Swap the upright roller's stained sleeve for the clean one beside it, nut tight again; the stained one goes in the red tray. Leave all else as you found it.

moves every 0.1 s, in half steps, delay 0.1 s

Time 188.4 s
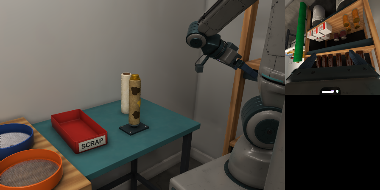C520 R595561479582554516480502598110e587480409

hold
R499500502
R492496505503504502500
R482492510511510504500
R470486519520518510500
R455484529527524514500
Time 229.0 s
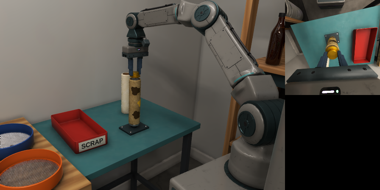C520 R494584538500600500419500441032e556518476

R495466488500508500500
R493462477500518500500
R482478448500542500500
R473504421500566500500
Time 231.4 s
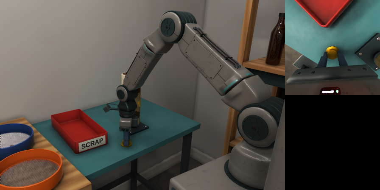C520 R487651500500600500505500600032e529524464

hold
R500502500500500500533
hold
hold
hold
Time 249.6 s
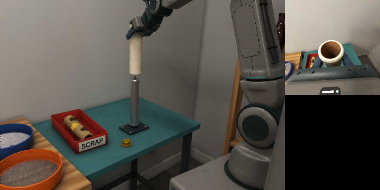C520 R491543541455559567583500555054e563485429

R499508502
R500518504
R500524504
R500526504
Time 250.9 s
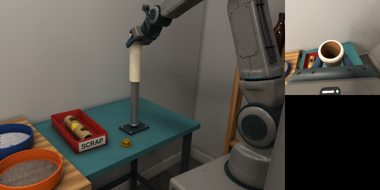C520 R491552542455559567583500556054e562486432

hold
hold
R501498498
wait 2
R500500500
R500502500
R500512500
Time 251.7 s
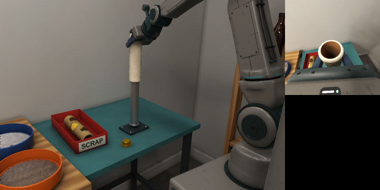C520 R491552541455559567583500556054e562486432

R500526500
R500550500
R501572498500502500500
R501590498
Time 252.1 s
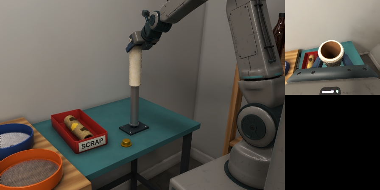C520 R491559541455559567583500555054e561487434

R501594498
R501596498
R501596498
R499598497
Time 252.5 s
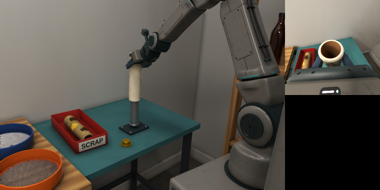C520 R491578541455558568584500555054e559491442

R500596496
R500588496
R502580497
R502560497
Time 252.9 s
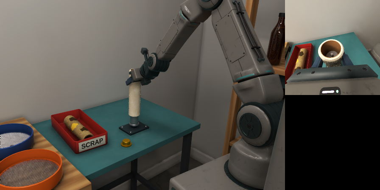C520 R491597541455558568584500555054e555498453

R502540497
R502522497
R502512497
R502504497
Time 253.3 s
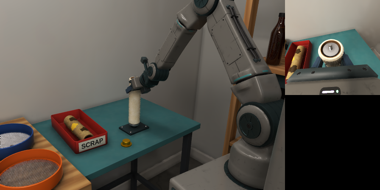C520 R491605541455558568584500555054e553502458

R502500497498500499538
hold
hold
hold
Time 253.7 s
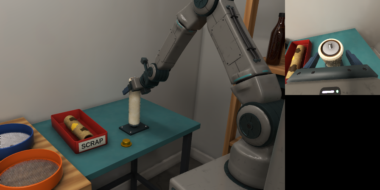C520 R492605541456559567584500555092e553502458

hold
hold
R505496491
R512492479500500500505
R526486460
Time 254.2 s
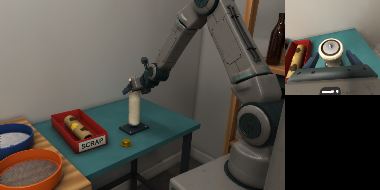C520 R493605539456559567584500555097e554501457

R535480444
R541480436499498497500
R536490431497494493500
R514522434487482478500
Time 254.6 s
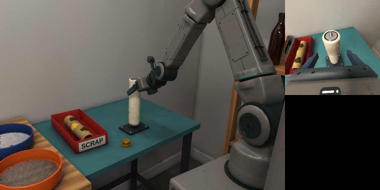C520 R499601528456560567583499556097e558496451

R489556440477468461496
R468584444469454447500
R460596442466448443496
R460598442466444440500
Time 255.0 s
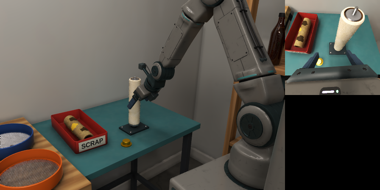C520 R497614516462581545565488575090e555495448

R460596442465442442497
R464590446465444445500e421570539
R470580452467450450500e425576537
R476558462474462466500e445564530
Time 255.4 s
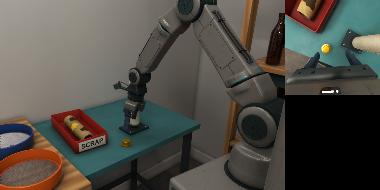C520 R489633505488598513525491596087e540507456

R485538475482476480500
R495516488491488492500
R499506495
hold
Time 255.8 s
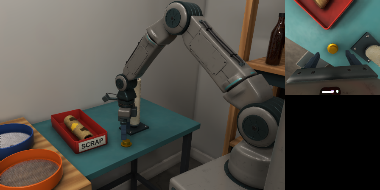C520 R486640500500600500509500600087e532517460

hold
R502506501500500500492
R502516501500500500476
R502530501
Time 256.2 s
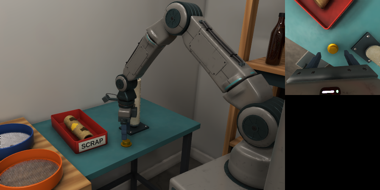C520 R487641500500600500509500600063e532518461

R501542503500500500487
R502546501
R500540500
R500526500
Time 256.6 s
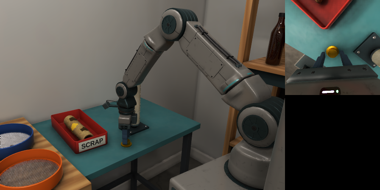C520 R487650500500600500509500600050e529523464

R500512500
R500504500
hold
R500500500500500500460
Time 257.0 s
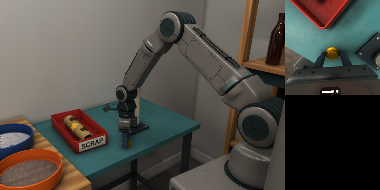C520 R487651500500600500509500600050e529524464

R500500500500500500460
R500500500500500500461
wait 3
R500488500
R502470501500498500500
